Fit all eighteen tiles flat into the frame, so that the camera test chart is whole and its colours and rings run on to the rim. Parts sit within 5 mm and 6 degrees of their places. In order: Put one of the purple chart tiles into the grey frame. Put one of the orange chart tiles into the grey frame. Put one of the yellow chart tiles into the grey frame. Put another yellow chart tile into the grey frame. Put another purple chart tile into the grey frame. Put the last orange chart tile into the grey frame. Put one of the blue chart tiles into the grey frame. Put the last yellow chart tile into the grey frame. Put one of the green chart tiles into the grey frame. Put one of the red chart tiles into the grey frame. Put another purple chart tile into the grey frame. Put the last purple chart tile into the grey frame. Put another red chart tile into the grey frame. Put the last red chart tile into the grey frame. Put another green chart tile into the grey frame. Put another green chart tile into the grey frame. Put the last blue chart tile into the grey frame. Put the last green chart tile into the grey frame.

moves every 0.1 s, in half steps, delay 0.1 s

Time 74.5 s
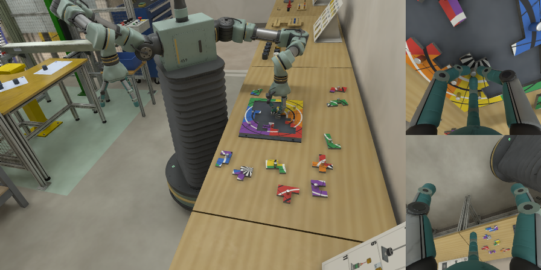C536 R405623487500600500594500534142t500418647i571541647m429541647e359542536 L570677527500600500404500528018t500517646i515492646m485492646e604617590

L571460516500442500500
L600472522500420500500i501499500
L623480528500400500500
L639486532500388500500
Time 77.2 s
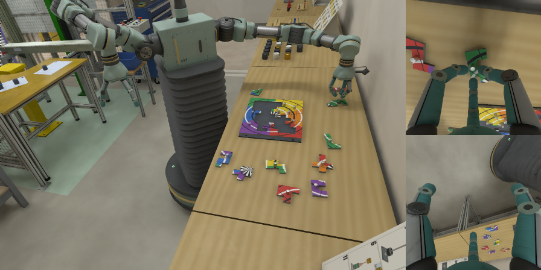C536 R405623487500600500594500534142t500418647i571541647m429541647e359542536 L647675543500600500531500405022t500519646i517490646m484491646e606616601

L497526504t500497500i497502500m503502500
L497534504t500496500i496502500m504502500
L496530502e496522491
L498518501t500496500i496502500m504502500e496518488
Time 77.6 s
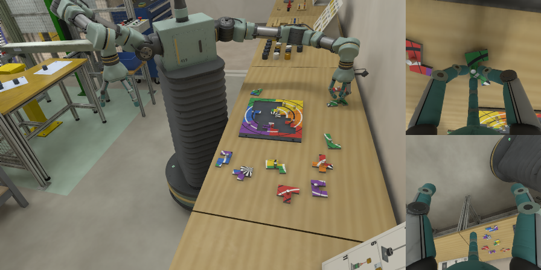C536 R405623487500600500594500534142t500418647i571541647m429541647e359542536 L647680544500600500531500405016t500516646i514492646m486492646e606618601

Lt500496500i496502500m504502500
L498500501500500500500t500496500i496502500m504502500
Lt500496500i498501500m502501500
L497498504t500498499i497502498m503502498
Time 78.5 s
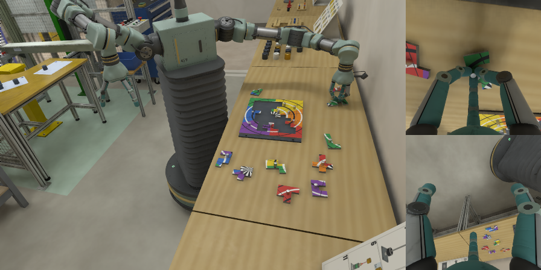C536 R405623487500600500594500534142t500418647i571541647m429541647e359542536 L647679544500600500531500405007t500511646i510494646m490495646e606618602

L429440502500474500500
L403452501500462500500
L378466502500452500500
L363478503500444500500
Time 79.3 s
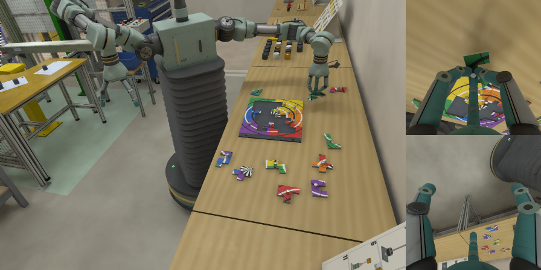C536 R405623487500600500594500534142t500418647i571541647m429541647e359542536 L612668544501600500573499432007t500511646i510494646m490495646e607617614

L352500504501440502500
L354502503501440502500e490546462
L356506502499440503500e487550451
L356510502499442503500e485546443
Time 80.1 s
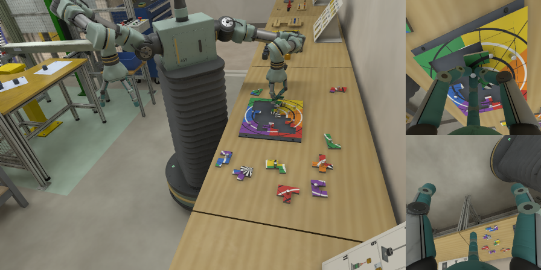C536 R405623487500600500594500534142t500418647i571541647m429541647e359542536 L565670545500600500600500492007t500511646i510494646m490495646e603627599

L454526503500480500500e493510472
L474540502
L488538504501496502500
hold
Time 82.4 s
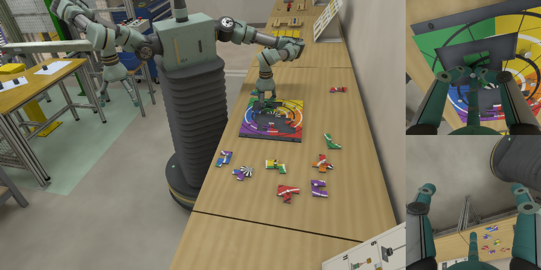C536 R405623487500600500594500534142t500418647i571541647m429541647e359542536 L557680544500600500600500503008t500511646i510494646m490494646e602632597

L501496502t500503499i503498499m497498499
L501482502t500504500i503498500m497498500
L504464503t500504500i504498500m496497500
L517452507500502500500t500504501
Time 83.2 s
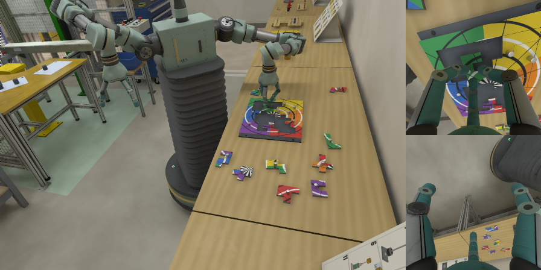C536 R405623487500600500594500534142t500418647i571541647m429541647e359542536 L562672545500600500600500500021t500519646i516491646m484491646e604626600

L639484542500524500500
L647486543498524501500
L649488544497526499500
L649490544499526498500
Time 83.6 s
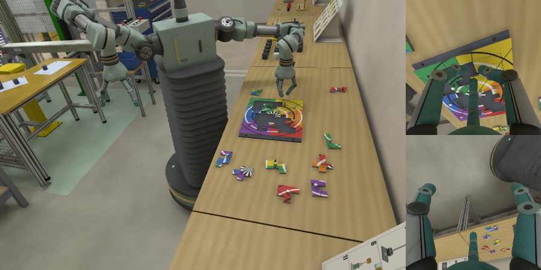C536 R405623487500600500594500534142t500418647i571541647m429541647e359542536 L587670553499600500599501485022t500519646i517490646m483491646e607614622

L649492544499526498500
L647496545499526498500
L647500545499526498500
L647502543499526498500
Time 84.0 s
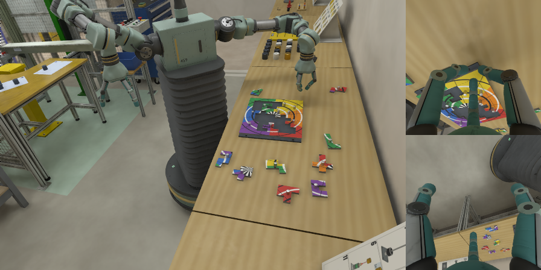C536 R405623487500600500594500534142t500418647i571541647m429541647e359542536 L613669560499600500596501470022t500519646i517490646m483491646e606608631

L647504543501526497500
L647508543501526497500
L644510543501526497500
L631510540499524498500
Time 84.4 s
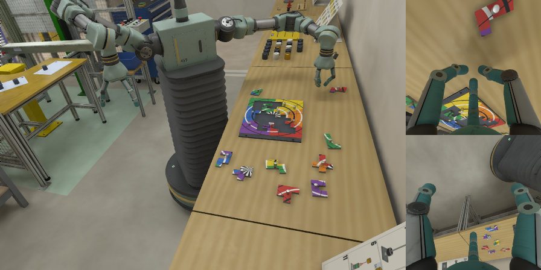C536 R405623487500600500594500534142t500418647i571541647m429541647e359542536 L638670567500600500590500456022t500519646i517490646m483491646e606609629

L613510533499522498500
L582518526501516497500
L553524516501510497500
L526520507
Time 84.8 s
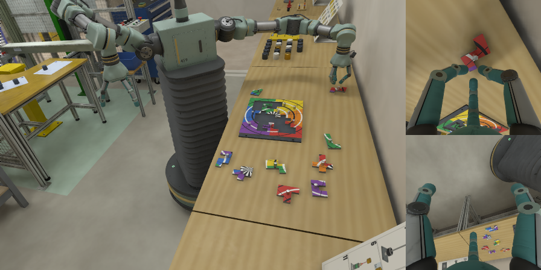C536 R405623487500600500594500534142t500418647i571541647m429541647e359542536 L657673573499600500584500446022t500519646i517490646m483491646e607612622

hold
hold
hold
hold
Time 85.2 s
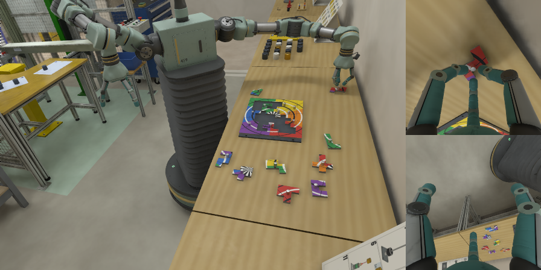C536 R405623487500600500594500534142t500418647i571541647m429541647e359542536 L659675573500600500584500445022t500519646i517490646m483491646e607613621

hold
hold
L496496500
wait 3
L496510502
L496524502t500496500i497502500m503501500
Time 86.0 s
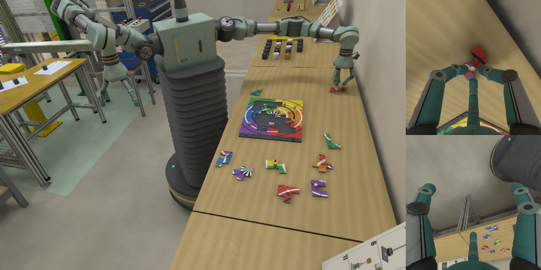C536 R405623487500600500594500534142t500418647i571541647m429541647e359542536 L659675573500600500584500445022t500519646i517490646m483491646e607613621

L496534502m504502500
L496530502t500495500i496502500
L496518502t500495500i496502500m504502500
Lt500495500i496502500m504502500
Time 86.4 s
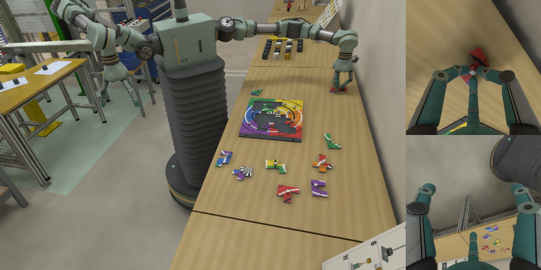C536 R405623487500600500594500534142t500418647i571541647m429541647e359542536 L659681573500600500584500445014t500514646i514492646m487492646e607615621

Lt500495500i496502500
Lt500501500i501500500m504502500
Lt500498498i497502498m503502498
L499496503t500493496i491505495m508505495
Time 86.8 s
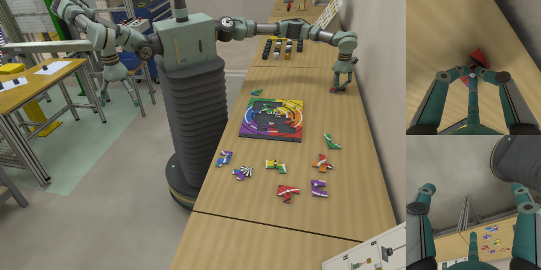C536 R405623487500600500594500534142t500418647i571541647m429541647e359542536 L659681573500600500584500445010t500512647i512493647m489494647e607615621

L499486503t500491496i489506495m508505495
L496470500500502500500
L481450489500508500500t500493497i491506495
L462438477500514500500
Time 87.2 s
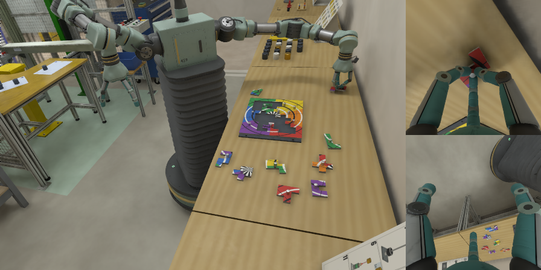C536 R405623487500600500594500534142t500418647i571541647m429541647e359542536 L659679573500600500584500445007t500510646i511493646m490494646e607615621

L433442455500524500500
L409452438500534500500
L388468422500542500500
L374478413500548500500
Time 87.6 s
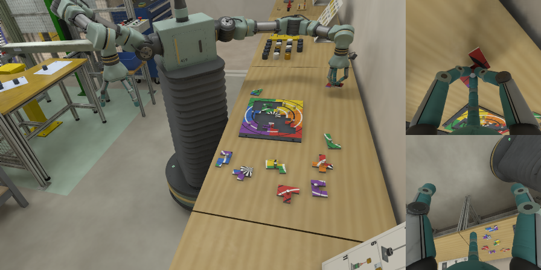C536 R405623487500600500594500534142t500418647i571541647m429541647e359542536 L646670563501600500572500431007t500511646i511494646m490494646e607611623

L365486408501550502500t500492496i490507494m510505495
L363488407501552502500
L364490407499552503500i489507493m510505494
L364492407498552501500
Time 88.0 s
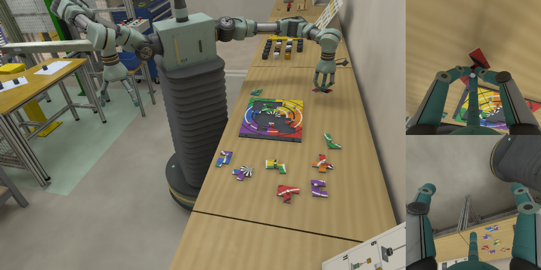C536 R405623487500600500594500534142t500418647i571541647m429541647e359542536 L626668550501600500552500414007t500511646i511494646m490494646e607613619

L366494406498552501500
L364496407500552500500
L366500406500552500500
L364502407500552500500
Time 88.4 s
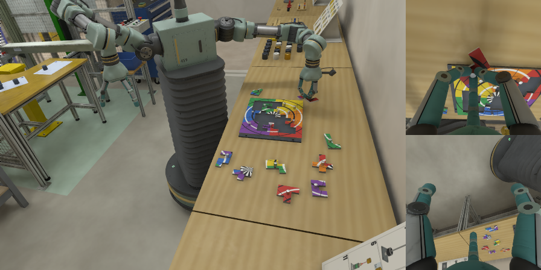C536 R405623487500600500594500534142t500418647i571541647m429541647e359542536 L603668533500600500523500403007t500511646i511494646m490495646e607616606

L364506407501550502500
L367506407499550503500
L371508412498548501500
L382508420498546501500
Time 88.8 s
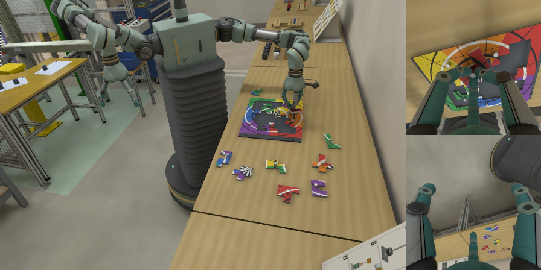C536 R405623487500600500594500534142t500418647i571541647m429541647e359542537 L578670515500600500490500400007t500511646i511494646m490495646e601619581

L403506434500536500500
L429506452500526500500
L457512472500516500500
L478520487498510501500
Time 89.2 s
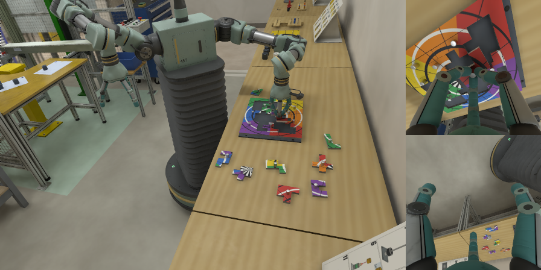C536 R405623487500600500594500534142t500418647i571541647m429541647e359542537 L565671506500600500473500404007t500511646i511494646m490495646e595620570

L491530495
L497532499
L501522502
hold
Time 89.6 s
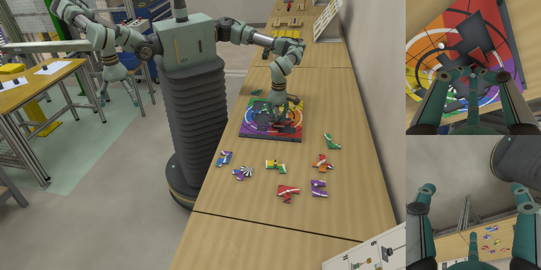C536 R405623487500600500594500534142t500418647i571541647m429541647e359542537 L563676504500600500470500405007t500511646i511494646m490495646e593623568

hold
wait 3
L502498504
hold
L502498504
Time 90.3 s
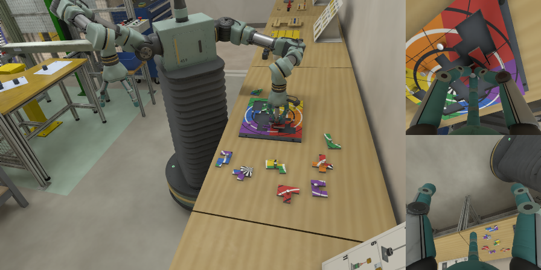C536 R405623487500600500594500534142t500418647i571541647m429541647e359542537 L563677505500600500470500405007t500511646i511494646m490495646e593623568

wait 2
L501500502500504500500
L501502502500506500500
L501508502500506500500
L498512501t500491496i490508494
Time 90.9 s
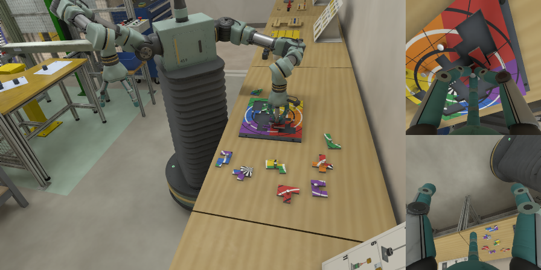C536 R405623487500600500594500534142t500418647i571541647m429541647e359542537 L563677505500600500468500405007t500511646i511494646m490495646e593624569

L496512500
L495510498t500493496i492506495m507503496
L497506499t500498499i497502499m502501499
L498504501t500501500i500499500m499500500
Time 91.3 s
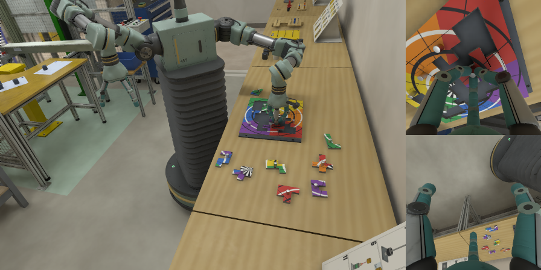C536 R405623487500600500594500534142t500418647i571541647m429541647e359542537 L563680504500600500467500405007t500510646i511494646m490494646e593625568

Lt500502500i502499500m498499500
L499496503t500503500i503498500m497499500
L499480503t500504500i504498500m497498500
L501458502t500506500i504498500m496498500
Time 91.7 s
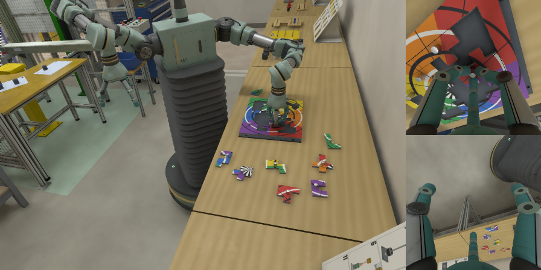C536 R405623487500600500594500534142t500418647i571541647m429541647e359542537 L563680504500600500467500405013t500513646i513492647m487493646e593625568

L501426502m497498500
L501408502
L499424503m498499501
Lt500501500
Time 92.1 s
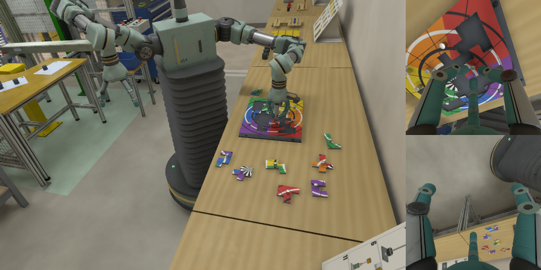C536 R405623487500600500594500534142t500418647i571541647m429541647e359542537 L563671504500600500467500405021t500519646i517491647m484491646e594619567

hold
hold
hold
B501498500
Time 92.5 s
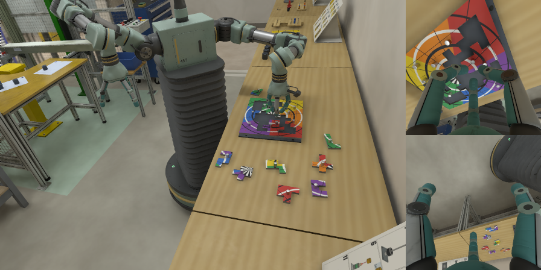C536 R405623487500600500594500534142t500418647i571541647m429541647e359542537 L563666504500600500467500405023t500519646i517490647m483491647e594616567

B506494501
B512487503
B519479505
L496500496 B525472506
